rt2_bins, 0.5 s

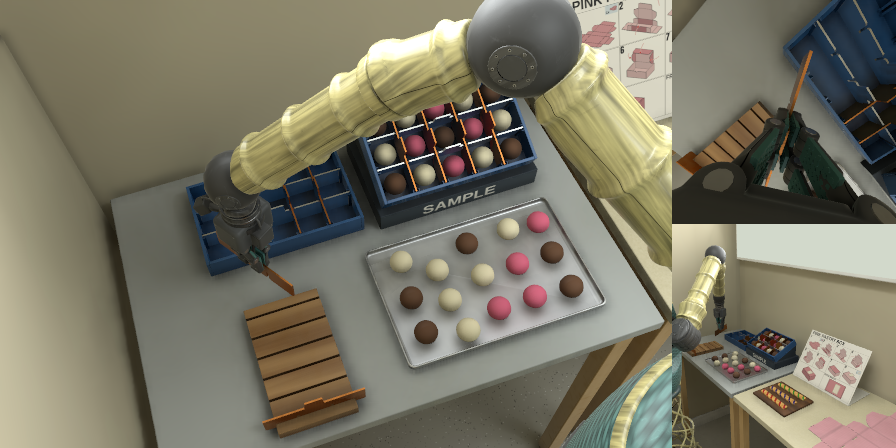R 778 68 1001, 3 1 -100, 9 -100 0, 2. Base. Camera 180 387 2100, 41 -35 -84, -72 -69 -6

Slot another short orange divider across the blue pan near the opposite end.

0 197 101 129 129 126 55 255 128 128 128
